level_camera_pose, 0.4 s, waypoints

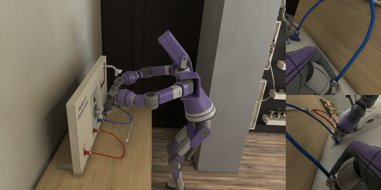R -255 918 1798, -44 87 -22, -3 -26 -96, 0, tips 15 35 123, 16 55 126, 7 45 63, -10 43 56. L -258 921 1558, -47 81 -36, -4 -42 -91, 1, tips 15 -35 124, 16 -59 125, 6 -43 73, -10 -40 65. Base. Camera 1875, 1 42 91, 100 -3 0
R436730700456587478497474404000t500500500i500500500m500500500r500500500 L435730640453581464496458409001t500500500i500500500m500500500r500500500 B500500500

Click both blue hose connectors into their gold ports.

R436729701455587478496474403000t502517494i504476490 L433730640454581464496458409000t501482493i503518493m500500497r500500497
